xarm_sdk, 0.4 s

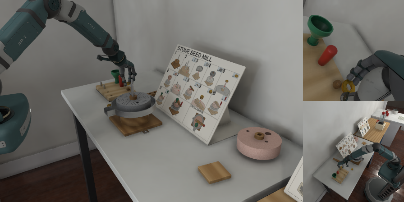R 568 445 73, 0 0 -100, 77 64 0, 24, tips 15 27 125, 23 66 125, 7 66 125. Base. Camera 365 -887 579, 21 88 -42, 97 -25 -5
arm.set_servo_cartesian([568.0, 444.8, 72.6, 179.8, 0.0, 129.8])
arm.set_gripper_position(216)
arm.move_thumb(15.2, 26.9, 124.6)
arm.move_index(23.5, 66.4, 125.0)
arm.move_middle(6.6, 66.3, 125.4)
base.move(0.0, 0.0, 0.0)

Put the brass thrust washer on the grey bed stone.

arm.set_servo_cartesian([560.5, 365.8, 124.4, 180.0, 0.1, 124.7])
arm.set_gripper_position(88)
arm.move_thumb(16.0, 34.6, 123.2)
arm.move_index(22.9, 62.4, 124.1)
arm.move_middle(6.5, 62.3, 124.3)
